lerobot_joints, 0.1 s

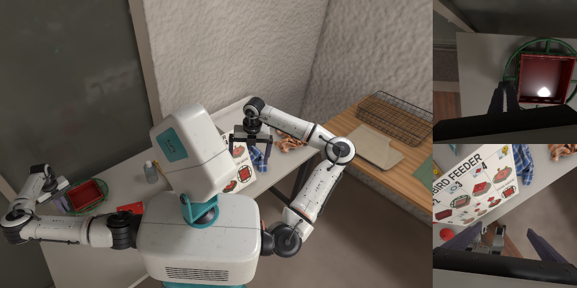R joints 127 36 -101 99 -58 97 -118, 413 -151 299, 0 0 -100, 0 -100 0, 128. L joints 64 96 -80 78 -84 75 35, 310 665 31, 0 1 -100, 81 -59 0, 8. Torso joints 370. Base. Camera -359 -70 1120, 72 4 -69, 6 -100 0
{"right_j1.pos": 127.5, "right_j2.pos": 35.8, "right_j3.pos": -100.8, "right_j4.pos": 99.2, "right_j5.pos": -58.5, "right_j6.pos": 96.8, "right_j7.pos": -117.6, "right_grip.pos": 100, "left_j1.pos": 64.4, "left_j2.pos": 95.8, "left_j3.pos": -80.0, "left_j4.pos": 77.6, "left_j5.pos": -84.4, "left_j6.pos": 75.4, "left_j7.pos": 35.4, "left_grip.pos": 6, "t1.pos": 369.8, "forward.pos": 0.0, "left.pos": 0.0, "turn_left.pos": 0.0}

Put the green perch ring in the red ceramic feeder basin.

{"right_j1.pos": 127.5, "right_j2.pos": 35.8, "right_j3.pos": -100.8, "right_j4.pos": 99.2, "right_j5.pos": -58.5, "right_j6.pos": 96.8, "right_j7.pos": -117.6, "right_grip.pos": 100, "left_j1.pos": 64.1, "left_j2.pos": 95.7, "left_j3.pos": -80.3, "left_j4.pos": 77.5, "left_j5.pos": -84.1, "left_j6.pos": 74.7, "left_j7.pos": 35.3, "left_grip.pos": 0, "t1.pos": 369.8, "forward.pos": 0.1, "left.pos": 0.0, "turn_left.pos": 0.0}
